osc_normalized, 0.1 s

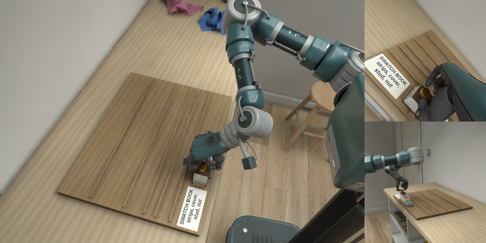R 410 37 86, -1 0 -100, 99 16 -1, 17, tips 17 25 107, 18 67 109, 6 45 63, -11 43 55, -22 42 51. Base. Camera 442 506 815, 6 -65 -75, -98 -17 7

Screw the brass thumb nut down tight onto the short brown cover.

[-0.003, -0.001, 0.002, -0.003, 0.001, 0.318, 0.69, 0.000, 0.000, 0.000, 0.000, 0.001, -0.008, 0.000, 0.002, 0.006, 0.000, -0.004, 0.008, 0.000, -0.004, 0.010, 0.000, 0.000, 0.000]
